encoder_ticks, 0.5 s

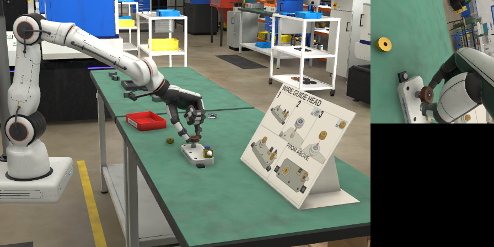R joints 8 2 113 30 30 -102, 667 -41 67, 37 -34 -86, 68 73 0, 19, tips 22 37 176, 22 93 178, 9 62 98, -14 57 88, -30 57 79. Torso joints 358. Base. Camera 635 -1826 620, 0 96 -27, 100 0 0
2143,2067,3333,2388,2391,888,19,22,37,176,22,93,178,9,62,98,-14,57,88,-30,57,79,358,0,0,2048

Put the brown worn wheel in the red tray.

2116,2015,3307,2296,2471,944,5,24,60,170,26,68,170,9,62,91,-14,59,81,-30,59,74,358,0,0,2048
